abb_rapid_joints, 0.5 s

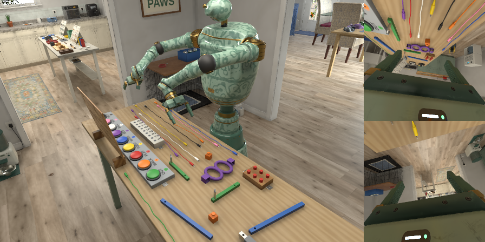R joints 72 57 -86 89 85 -125 -12, 474 -511 179, 0 -71 -71, 100 0 -1, 110. L joints 96 -1 -124 72 134 -127 26, 473 138 179, -1 71 -70, -100 0 2, 110. Torso joints 401. Base. Camera 1111 1102 836, -47 -72 -50, -82 58 -6
T_ROB_R: MoveAbsJ [71.9,57.3,-86.3,88.8,85.0,-125.2,-11.9], vmax, fine, tool0;
T_ROB_R: g_MoveTo 110.0;
T_ROB_L: MoveAbsJ [95.7,-1.3,-124.4,72.0,133.6,-126.5,26.0], vmax, fine, tool0;
T_ROB_L: g_MoveTo 110.0;
Set_torso [401.0];
Set_base [0.0,0.0,0.0];

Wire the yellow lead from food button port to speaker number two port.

T_ROB_R: MoveAbsJ [71.5,59.2,-83.4,92.3,85.8,-128.1,-9.9], vmax, fine, tool0;
T_ROB_L: MoveAbsJ [99.7,-1.0,-126.0,76.0,135.1,-124.8,27.5], vmax, fine, tool0;
Set_torso [352.8];
Set_base [0.0,-0.1,0.0];
